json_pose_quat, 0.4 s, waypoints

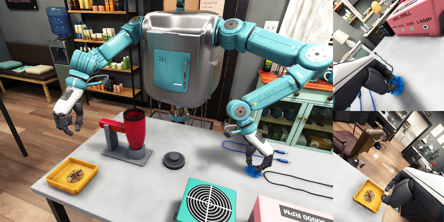R 613 -83 176, 1 0 -100, 100 10 1, 3, tips 16 34 123, 16 60 124, 6 44 73. L 294 459 29, 0 0 -100, -5 -100 0, 10, tips 15 -33 125, 24 -58 126, 6 -59 126. Base. Camera 873 420 518, -75 -44 -48, -51 86 1
{"right": {"position": [0.613, -0.083, 0.176], "rotation": [0.003, 0.672, 0.741, 0.003], "gripper": 0.003, "thumb": [0.016, 0.034, 0.123], "index": [0.016, 0.060, 0.124], "middle": [0.006, 0.044, 0.073]}, "left": {"position": [0.294, 0.459, 0.029], "rotation": [0.000, -1.000, 0.024, -0.001], "gripper": 0.010, "thumb": [0.015, -0.033, 0.125], "index": [0.024, -0.058, 0.126], "middle": [0.006, -0.059, 0.126]}, "base": [0.000, 0.000, 0.000]}

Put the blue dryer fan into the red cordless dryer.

{"right": {"position": [0.521, -0.086, 0.226], "rotation": [-0.002, 0.630, 0.776, -0.002], "gripper": 0.012, "thumb": [0.015, 0.028, 0.124], "index": [0.015, 0.066, 0.125], "middle": [0.006, 0.044, 0.074]}, "left": {"position": [0.296, 0.452, 0.062], "rotation": [0.000, -1.000, 0.027, 0.000], "gripper": 0.000, "thumb": [0.017, -0.053, 0.118], "index": [0.022, -0.049, 0.122], "middle": [0.005, -0.049, 0.120]}}
